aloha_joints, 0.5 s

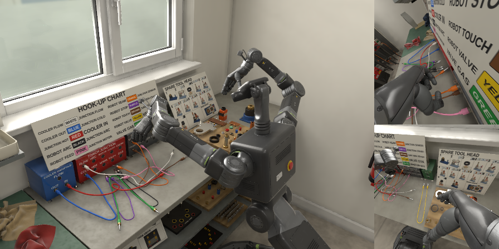R joints 144 72 -88 101 -58 95 -121, 396 -282 331, -27 55 -79, 94 -3 -34, 96, tips 15 -12 123, 21 106 124, 4 106 125, -13 107 122, -28 104 102. L joints 118 8 -111 56 -98 106 -41, 654 165 116, 19 2 -98, 9 -100 0, 8, tips 18 -30 106, 18 -64 108, 6 -44 74, -10 -40 66, -22 -39 60. Torso joints 169. Base. Camera -436 1108 974, 56 -68 -47, -77 -64 2
[2.051, 0.146, -1.942, 0.978, -1.709, 1.850, -0.711, 0.09, 0.018, -0.030, 0.106, 0.018, -0.064, 0.108, 0.006, -0.044, 0.074, -0.010, -0.040, 0.066, -0.022, -0.039, 0.060, 2.505, 1.250, -1.537, 1.765, -1.012, 1.663, -2.111, 1.00, 0.015, -0.012, 0.123, 0.021, 0.106, 0.124, 0.004, 0.106, 0.125, -0.013, 0.107, 0.122, -0.028, 0.104, 0.102, 0.169, 0.000, 0.000, 0.000]

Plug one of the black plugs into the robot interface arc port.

[2.202, 0.406, -2.123, 1.365, -1.406, 1.920, -0.170, 0.08, 0.018, -0.030, 0.106, 0.018, -0.064, 0.108, 0.006, -0.044, 0.074, -0.010, -0.040, 0.065, -0.021, -0.039, 0.059, 2.505, 1.249, -1.536, 1.763, -1.013, 1.664, -2.111, 1.00, 0.015, -0.012, 0.123, 0.021, 0.106, 0.124, 0.004, 0.106, 0.125, -0.013, 0.107, 0.122, -0.028, 0.104, 0.102, 0.168, 0.000, 0.000, 0.000]
